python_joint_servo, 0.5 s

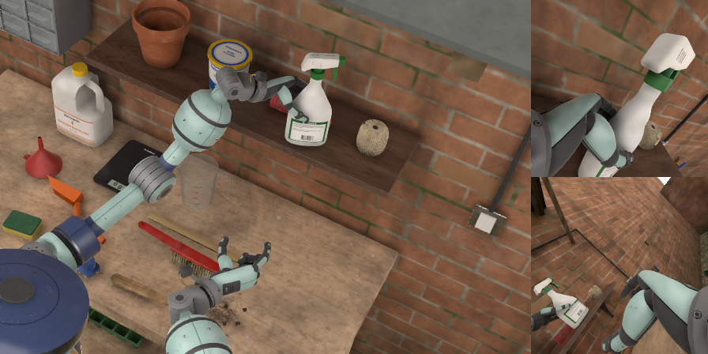R joints 127 25 -100 125 -152 65 6, 506 98 485, 42 90 -11, 91 -41 7, 54, tips 15 0 124, 15 93 125, 6 43 74, -10 40 66. L joints 97 30 -18 55 34 -81 66, 747 401 573, 65 -55 -52, -65 -76 -1, 54, tips 15 -13 124, 20 -83 125, 4 -80 125, -13 -77 121. Torso joints 441. Camera 109 -880 1850, 27 62 -73, 95 -29 10
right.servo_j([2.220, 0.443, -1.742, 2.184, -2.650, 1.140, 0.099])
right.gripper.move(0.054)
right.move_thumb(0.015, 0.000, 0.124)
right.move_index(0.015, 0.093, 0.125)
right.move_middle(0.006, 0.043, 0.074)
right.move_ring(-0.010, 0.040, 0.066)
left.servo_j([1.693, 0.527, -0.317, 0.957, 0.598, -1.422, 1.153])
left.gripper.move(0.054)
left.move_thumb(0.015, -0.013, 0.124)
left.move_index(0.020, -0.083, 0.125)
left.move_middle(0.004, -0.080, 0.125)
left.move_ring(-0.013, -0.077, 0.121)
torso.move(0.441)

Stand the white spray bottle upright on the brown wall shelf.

right.servo_j([2.220, 0.440, -1.743, 2.181, -2.649, 1.139, 0.098])
right.gripper.move(0.053)
right.move_thumb(0.016, 0.000, 0.124)
right.move_middle(0.006, 0.043, 0.073)
left.servo_j([1.670, 0.554, -0.348, 0.981, 0.637, -1.411, 1.172])
left.gripper.move(0.039)
left.move_thumb(0.020, -0.045, 0.117)
left.move_index(0.020, -0.062, 0.122)
left.move_middle(0.004, -0.068, 0.122)
left.move_ring(-0.013, -0.074, 0.121)
